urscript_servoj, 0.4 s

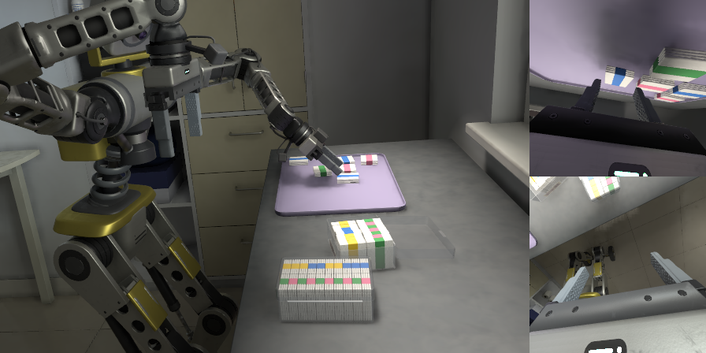R joints -6 113 33 114 -57 103 -144, 316 -342 309, 0 0 -100, 0 -100 0, 110. L joints 93 66 -120 122 -155 55 -91, 485 287 47, 70 6 -71, -8 100 0, 58. Torso joints 365. Base. Camera 664 -1103 518, -26 91 -33, 97 24 -8
servoj([-0.1056, 1.9793, 0.5778, 1.9866, -1.0016, 1.7896, -2.5190]) # right
rq_move(0) # right
servoj([1.6200, 1.1570, -2.0987, 2.1327, -2.7074, 0.9613, -1.5811]) # left
rq_move(120) # left
set_torso([0.365])
set_base([0.000, 0.000, 0.0000])

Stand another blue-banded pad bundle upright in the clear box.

servoj([-0.1045, 1.9808, 0.5790, 1.9841, -0.9995, 1.7918, -2.5199]) # right
servoj([1.6088, 1.1237, -2.1432, 2.1025, -2.7598, 0.9406, -1.5202]) # left
set_torso([0.364])
set_base([0.000, 0.000, -0.0003])
